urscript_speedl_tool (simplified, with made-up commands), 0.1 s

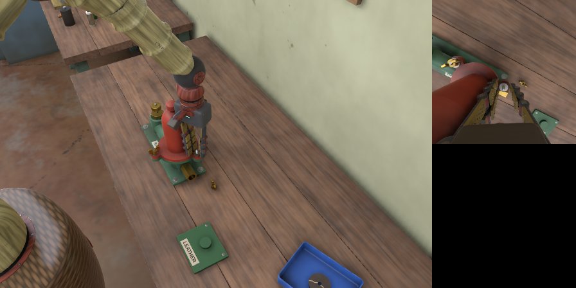R -84 789 738, 0 100 0, 85 0 -53, 29. Camera 902, -3 72 69, 100 3 0

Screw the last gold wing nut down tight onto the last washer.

speedl(in_tool([-0.009, 0.022, -0.092, 0.00, 0.03, -0.18]), a=5)
rq_move(198)
